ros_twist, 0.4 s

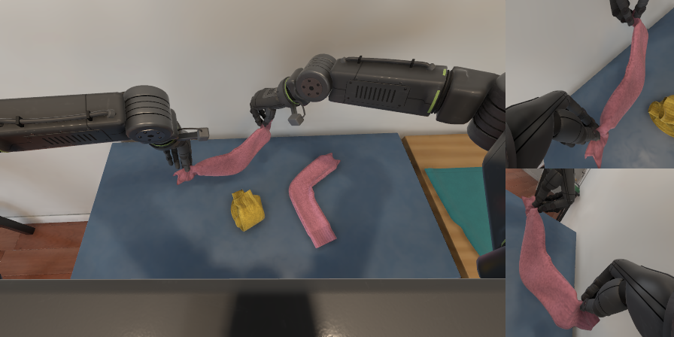R 533 -22 299, 3 7 -100, 42 91 7, 0, tips 10 32 105, 14 42 105, 4 42 106, -11 38 102, -23 40 92. L 404 152 299, -36 -3 -93, -93 -10 36, 0, tips 12 -33 106, 17 -43 106, 4 -41 106, -11 -39 102, -23 -40 92. Base. Head 0 60. Camera 122 -1 777, 50 0 -87, 0 -100 0

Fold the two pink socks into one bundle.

right_twist: {linear: {x: 0.001, y: -0.001, z: -0.001}, angular: {x: 0.00, y: 0.00, z: 0.00}}
right_gripper: {position: 0.000}
right_thumb: {thumb_x: 0.000, thumb_y: 0.000, thumb_z: 0.000}
right_index: {index_x: 0.000, index_y: 0.000, index_z: 0.000}
right_middle: {middle_x: 0.000, middle_y: 0.000, middle_z: 0.000}
right_ring: {ring_x: 0.000, ring_y: 0.000, ring_z: 0.000}
right_little: {little_x: 0.000, little_y: 0.000, little_z: 0.000}
left_twist: {linear: {x: 0.001, y: -0.001, z: 0.000}, angular: {x: 0.00, y: 0.00, z: 0.00}}
left_gripper: {position: 0.000}
left_thumb: {thumb_x: 0.000, thumb_y: 0.000, thumb_z: 0.000}
left_index: {index_x: 0.000, index_y: 0.000, index_z: 0.000}
left_middle: {middle_x: 0.000, middle_y: 0.000, middle_z: 0.000}
left_ring: {ring_x: 0.000, ring_y: 0.000, ring_z: 0.000}
left_little: {little_x: 0.000, little_y: 0.000, little_z: 0.000}
cmd_vel: {linear: {x: 0.007, y: -0.007}, angular: {z: -0.572}}
head: {pan: 0.00, tilt: 0.00}
